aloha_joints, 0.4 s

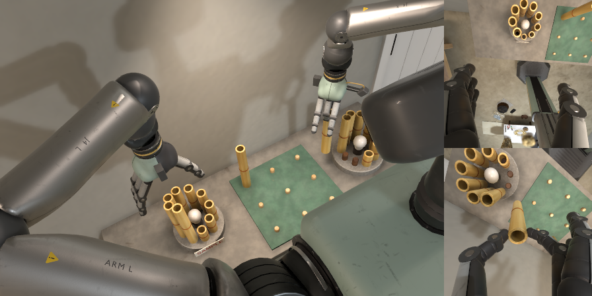R joints 104 41 -116 95 -72 9 16, 556 -256 1109, 0 1 -100, -61 79 0, 25, tips 0 -23 144, 23 81 144, 0 20 146, -23 87 141. L joints 147 49 -132 123 -75 31 -116, 438 283 1293, 0 0 -100, 0 -100 0, 126, tips 0 76 145, 23 -74 147, 0 -74 147, -23 -74 147. Torso joints 931. Base. Camera -39 272 1953, 60 -17 -78, -44 -89 -15
[2.560, 0.855, -2.312, 2.142, -1.315, 0.538, -2.019, 1.00, 0.000, 0.076, 0.145, 0.023, -0.074, 0.147, 0.000, -0.074, 0.147, -0.023, -0.074, 0.147, 1.814, 0.708, -2.027, 1.663, -1.251, 0.155, 0.282, 0.20, 0.000, -0.023, 0.144, 0.023, 0.081, 0.144, 0.000, 0.020, 0.146, -0.023, 0.087, 0.141, 0.931, 0.000, 0.000, 0.000]

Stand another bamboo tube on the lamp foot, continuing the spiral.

[2.559, 0.854, -2.313, 2.140, -1.314, 0.537, -2.021, 1.00, 0.000, 0.076, 0.145, 0.023, -0.074, 0.147, 0.000, -0.074, 0.147, -0.023, -0.074, 0.147, 1.808, 0.873, -2.030, 1.760, -1.264, 0.100, 0.375, 0.08, 0.000, -0.005, 0.137, 0.023, 0.078, 0.145, 0.000, -0.006, 0.135, -0.023, 0.087, 0.141, 0.931, 0.000, 0.000, 0.000]
